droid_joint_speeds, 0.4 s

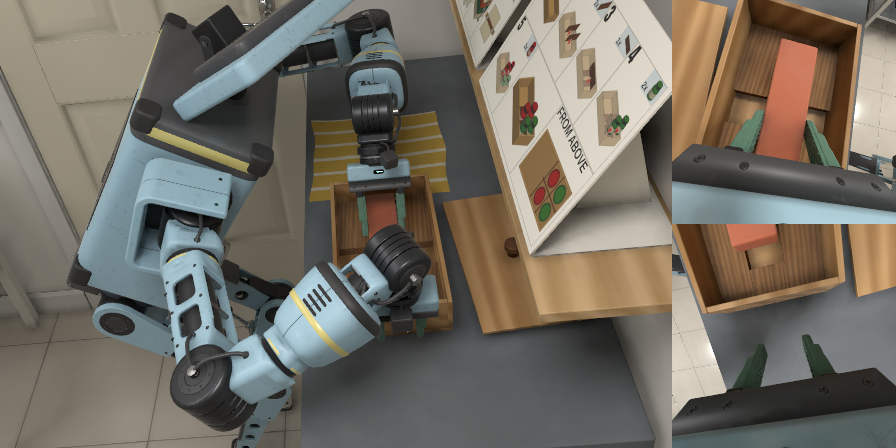R joints 100 81 -44 109 105 -108 -61, 419 -431 96, -1 20 -98, 100 4 0, 50. L joints 131 3 -86 100 94 -61 10, 404 -177 81, 1 -53 -85, -100 -3 1, 56. Torso joints 316. Camera 410 -1194 1038, -7 73 -68, 99 -1 -10

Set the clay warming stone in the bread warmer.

[0.00, 0.00, 0.00, 0.00, 0.00, 0.01, 0.00, 0.55, -0.09, -0.07, -0.10, -0.04, -0.12, 0.09, 0.03, 0.59, 0.002]
